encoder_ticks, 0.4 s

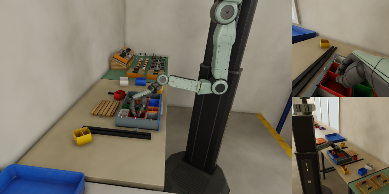R joints 57 -13 112 19 -57 7, 400 -302 63, 37 15 -92, 50 -87 6, 0, tips 19 48 148, 30 65 149, 9 64 150, -13 52 68. Torso joints 752. Base. Camera 1176 304 653, -74 -52 -43, -59 81 4
2691,1899,3324,2268,1400,2124,0,19,48,148,30,65,149,9,64,150,-13,52,68,752,0,0,2048

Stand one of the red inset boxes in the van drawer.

2690,1898,3319,2268,1408,2122,0,19,46,149,30,66,150,9,65,150,-13,52,68,752,0,0,2048
